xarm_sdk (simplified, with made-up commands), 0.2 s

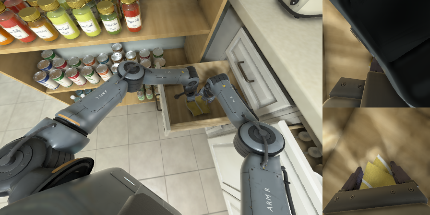R 670 -55 482, 27 -3 -96, -12 -99 0, 79. L 605 27 468, 14 -18 -97, -79 -62 0, 0. Base. Head 31 69. Camera 208 29 1185, 31 19 -93, 52 -85 0
right.set_servo_cartesian([670.3, -54.9, 481.9, 179.9, -16.0, -6.8])
right.set_gripper_position(712)
left.set_servo_cartesian([604.6, 27.2, 467.6, 179.8, -13.4, -51.9])
left.set_gripper_position(0)
base.move(0.0, 0.0, 0.0)
head.move(31.4, 68.8)

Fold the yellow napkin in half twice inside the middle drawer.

right.set_servo_cartesian([669.4, -55.2, 481.4, 179.9, -16.0, -7.0])
left.set_servo_cartesian([602.4, 26.8, 464.7, 179.6, -13.4, -51.9])
left.set_gripper_position(4)
base.move(-0.1, 0.0, 0.0)
